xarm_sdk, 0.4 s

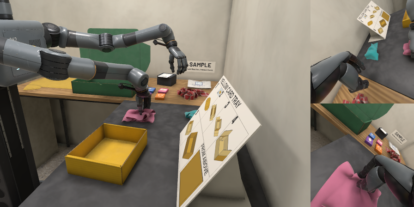R 574 177 18, 0 -4 -100, 4 100 -4, 3, tips 17 31 124, 24 50 125, 6 51 125, -13 49 121. L 732 368 197, 0 -1 -100, -74 67 -1, 31, tips 16 -23 123, 26 -71 124, 6 -71 125, -15 -71 121. Base. Camera 803 -809 444, -15 92 -35, 99 16 1
right.set_servo_cartesian([574.2, 176.8, 18.4, -177.5, 0.2, 177.4])
right.set_gripper_position(23)
right.move_thumb(16.7, 31.4, 123.9)
right.move_index(23.7, 49.7, 124.6)
right.move_middle(5.6, 51.3, 125.4)
right.move_ring(-12.7, 48.7, 121.2)
left.set_servo_cartesian([731.8, 367.5, 196.8, -179.6, -0.2, -131.9])
left.set_gripper_position(275)
left.move_thumb(16.2, -23.1, 123.0)
left.move_index(25.7, -70.9, 124.4)
left.move_middle(5.6, -70.6, 124.5)
left.move_ring(-14.7, -71.0, 121.2)
base.move(0.0, 0.0, 0.0)

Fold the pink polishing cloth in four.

right.set_servo_cartesian([574.1, 175.0, 18.6, -177.4, 0.1, 177.4])
right.set_gripper_position(0)
right.move_thumb(17.7, 48.6, 119.0)
right.move_index(22.7, 43.7, 121.6)
right.move_middle(5.6, 44.3, 122.4)
right.move_ring(-12.3, 47.9, 121.0)
left.set_servo_cartesian([732.8, 368.3, 196.6, -179.7, -0.2, -131.9])
left.set_gripper_position(277)
left.move_thumb(16.3, -23.1, 123.0)
left.move_index(25.6, -71.0, 124.4)
left.move_middle(5.6, -70.8, 124.6)
left.move_ring(-15.0, -71.0, 121.2)
